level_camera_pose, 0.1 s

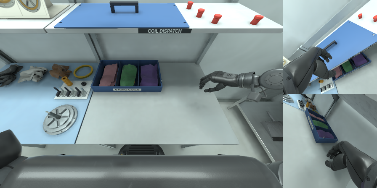R 335 403 302, -15 98 15, -69 -21 69, 12, tips 15 33 125, 21 60 126, 4 60 125, -12 61 122, -27 63 109. L -69 44 368, 0 100 0, 0 0 -100, 43, tips 14 -18 126, 22 -79 128, 4 -73 127, -12 -59 117, -27 -65 108. Base. Head 0 54. Camera 576, 0 83 55, 100 0 0
R584601325485598515431479569012t500500500i500500500m500500500r500500500l500500500 L483511342500600500500500400043t500500500i500500500m500500500r500500500l500500500 B500500500 E500500

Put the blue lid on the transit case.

Ri500500499l500501500 L483511342500600500500500400096t501530497i502473496m502468498r502520454l506528460
